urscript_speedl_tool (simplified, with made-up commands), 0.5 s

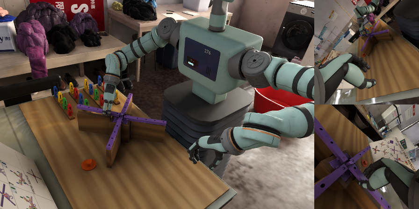R -147 574 780, -14 99 -2, -6 -3 -100, 11, tips 13 27 104, 18 51 105, 4 50 105. L 174 476 446, 0 100 0, 85 0 -53, 31, tips 12 -18 104, 18 -61 105, 4 -62 105. Base. Camera 703, 5 55 83, 100 -9 0

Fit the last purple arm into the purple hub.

right: speedl(in_tool([-0.001, -0.001, 0.013, 0.00, 0.09, 0.00]), a=5)
right: rq_move(255)
right: set_thumb([0.000, 0.000, 0.000])
right: set_index([0.000, 0.000, 0.000])
right: set_middle([0.000, 0.000, 0.000])
left: speedl(in_tool([0.000, 0.000, 0.000, 0.00, 0.00, 0.00]), a=5)
left: rq_move(157)
left: set_thumb([0.000, 0.000, 0.000])
left: set_index([0.000, 0.000, 0.000])
left: set_middle([0.000, 0.000, 0.000])
set_base([0.000, 0.000, 0.000])
